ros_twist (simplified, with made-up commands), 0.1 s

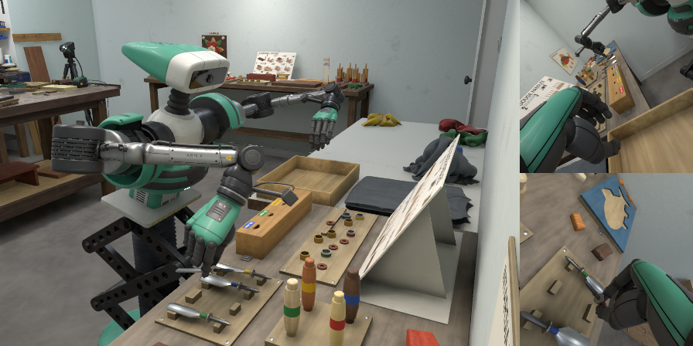R 475 -425 85, -28 0 -96, 0 -100 0, 0, tips 15 34 124, 16 54 126, 6 44 70, -10 40 63, -22 40 57. L 427 291 150, 3 -34 -94, -8 94 -34, 34, tips 15 -22 125, 21 -71 125, 4 -71 126, -12 -72 122, -27 -74 109. Base. Camera 901 -1038 524, -43 84 -32, 89 45 0

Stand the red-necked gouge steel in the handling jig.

right_twist: {linear: {x: 0.001, y: 0.000, z: 0.053}, angular: {x: 0.00, y: 0.00, z: 0.00}}
right_gripper: {position: 0.000}
right_thumb: {thumb_x: 0.000, thumb_y: 0.000, thumb_z: 0.000}
right_index: {index_x: 0.000, index_y: 0.000, index_z: 0.000}
right_middle: {middle_x: 0.000, middle_y: 0.000, middle_z: 0.000}
right_ring: {ring_x: 0.000, ring_y: 0.000, ring_z: 0.000}
right_little: {little_x: 0.000, little_y: 0.000, little_z: 0.000}
left_twist: {linear: {x: 0.000, y: 0.000, z: 0.000}, angular: {x: 0.00, y: 0.00, z: 0.00}}
left_gripper: {position: 0.034}
left_thumb: {thumb_x: 0.000, thumb_y: 0.000, thumb_z: 0.000}
left_index: {index_x: 0.000, index_y: 0.000, index_z: 0.000}
left_middle: {middle_x: 0.000, middle_y: 0.000, middle_z: 0.000}
left_ring: {ring_x: 0.000, ring_y: 0.000, ring_z: 0.000}
left_little: {little_x: 0.000, little_y: 0.000, little_z: 0.000}
cmd_vel: {linear: {x: 0.000, y: 0.000}, angular: {z: 0.00}}
